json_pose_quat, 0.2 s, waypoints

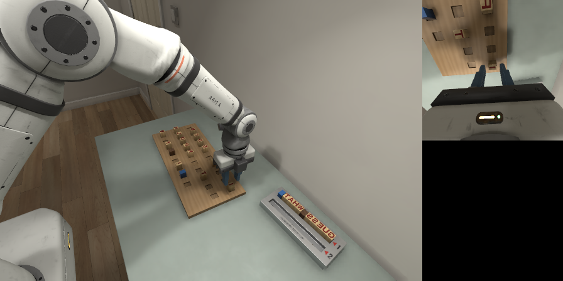R 630 59 903, 0 0 -100, 100 -7 0, 32. Base. Camera 360 -267 1417, 39 65 -65, 87 -50 1
{"arm": {"position": [0.630, 0.059, 0.903], "rotation": [0.001, -0.730, -0.684, -0.001], "gripper": 0.032}, "base": [0.000, 0.000, 0.000]}

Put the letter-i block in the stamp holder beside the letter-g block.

{"arm": {"position": [0.630, 0.059, 0.900], "rotation": [0.002, -0.730, -0.684, -0.001]}}
